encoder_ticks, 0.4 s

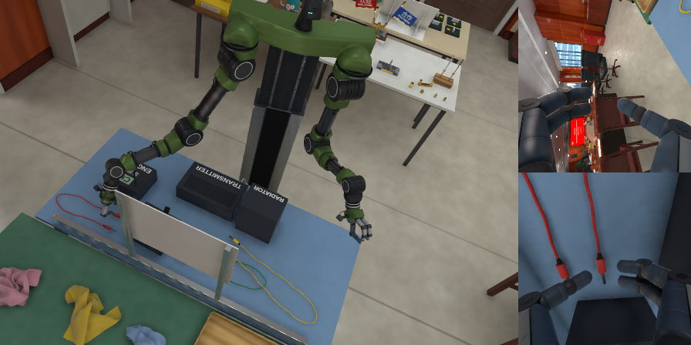R joints 50 26 56 29 -53 135, 483 -637 44, -2 6 -100, -96 27 3, 31, tips 0 -25 129, 12 24 131, -12 24 131. L joints 25 -10 125 0 -80 0, 530 431 288, 88 41 -26, -24 -11 -97, 32, tips 0 25 130, 12 -24 131, -12 -24 130. Torso joints 738. Base. Camera 1357 -99 1631, -62 4 -78, -14 98 16
2622,2342,2681,2374,1443,3583,31,0,-25,129,12,24,131,-12,24,131,2337,1933,3471,2051,1138,2044,32,0,25,130,12,-24,131,-12,-24,130,738,0,0,2048

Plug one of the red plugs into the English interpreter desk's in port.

2618,2345,2667,2378,1451,3575,31,0,-25,129,12,23,131,-12,23,131,2337,1933,3471,2051,1138,2044,32,0,25,130,12,-24,131,-12,-24,131,738,0,0,2048
